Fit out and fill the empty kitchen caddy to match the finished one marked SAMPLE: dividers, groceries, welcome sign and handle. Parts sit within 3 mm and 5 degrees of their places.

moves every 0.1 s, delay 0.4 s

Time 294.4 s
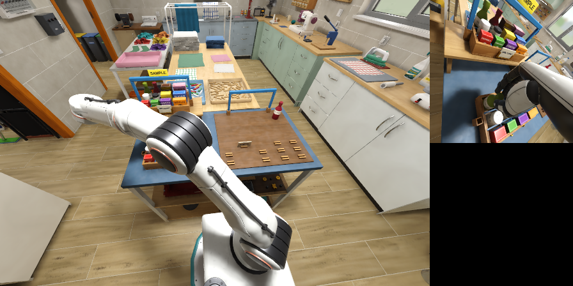C549 R413634383501600502558498581017t521548677i534585678m509586677r485561579l469559572e484553298

Rt500498500i500501500r500499502l500499502
Rm500499500r501495505l500500505
Rt500499500m500499500r500499507l500498506
Rr500499505l502496506
R501495500r500499503l502497505
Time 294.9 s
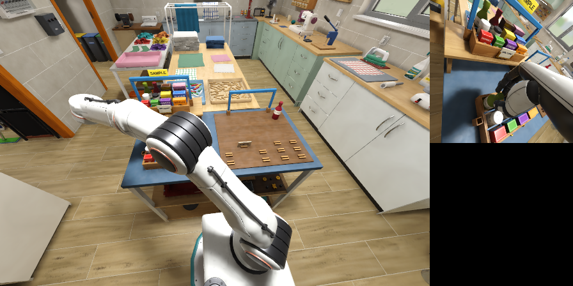C549 R413634383501600502558498581023t521545677i533589678m509590677r485561579l469559572e484553298

R501488500r500501505l501498504
R501483499r500501505l500501504
R502481498r500501504l500500503
R501485499
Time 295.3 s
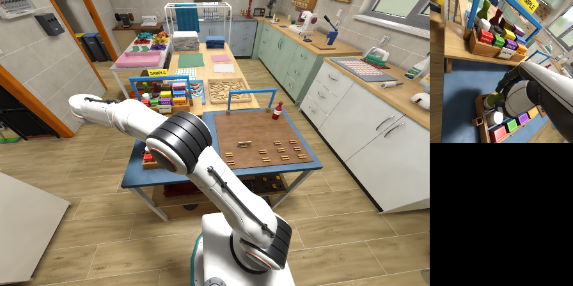C549 R413634383501600502558498581024t521544677i534589678m509589677r486559586l469557579e484553298

R501492499r500499502
hold
Rr500499501
Rr500499501
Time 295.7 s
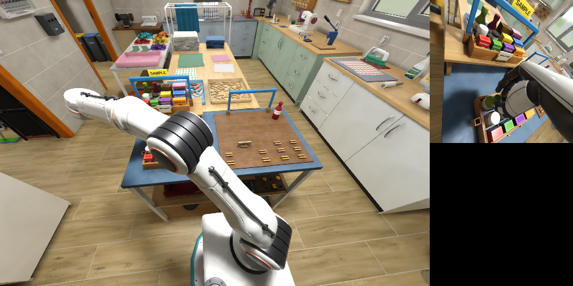C549 R413628383501600502558498581024t521544677i534589678m509589677r486559591l469556584e484552298

R507496502t500497500i500503500m500503501
R516492505
R529490510i500502500
R540492514500498500500m500501500
R548494517500497500500
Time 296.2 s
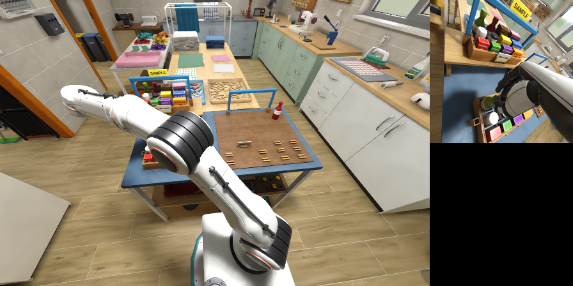C549 R413627383501600502558498581024t521544677i534589678m509589677r486558593l469555584e484552298

R552495517500496500500
R552496518500496500500
R552497518500496500500
R553497518501495500500
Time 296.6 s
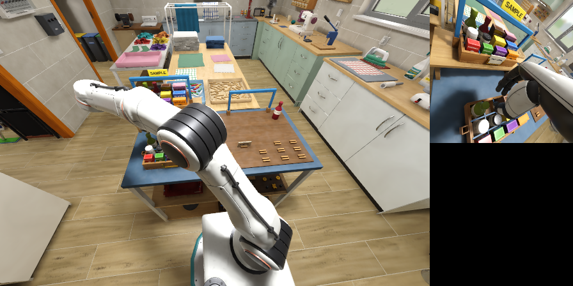C549 R424624388501600502557498582030t521541677i534592678m509592678r486557594l470555584e492546297

R554497519501495500500
R554497519501495499500
R552498518500495499500
R552497518500494500500
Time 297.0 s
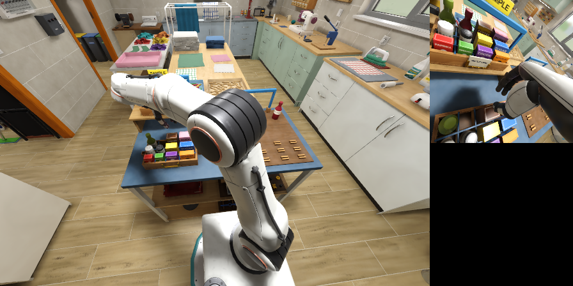C549 R446623395500600501552499586030t521541677i534592678m509592678r486557594l470555584e506538293

R554497519501494500500
R554497519501494500500
R553498518501494499500
R554498519501494499500
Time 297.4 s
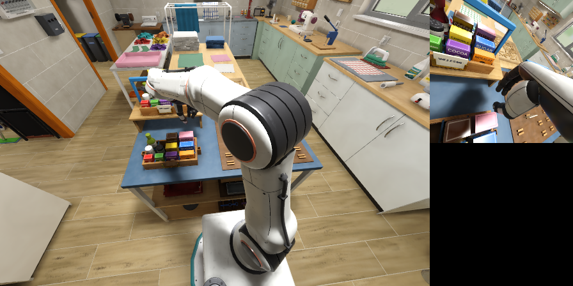C549 R469622403500600501544499590030t521541677i534592678m509592678r486557594l470555584e518534289

R553497519501494500500
R553497519501493500500
R552498518501493500500
R552498518501494500500
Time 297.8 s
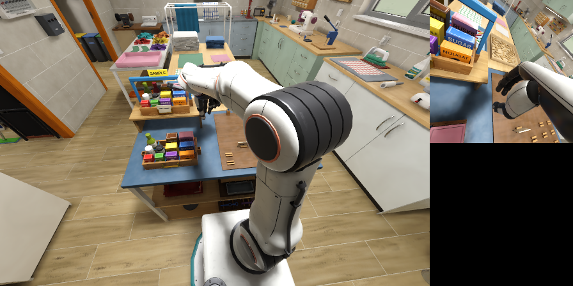C549 R492622411500600501535499594030t521541677i534592678m509592678r486557594l470555584e526532286

R553498519501494500500
R553498519501494499500
R552498518501494499500
R552497519501494500500
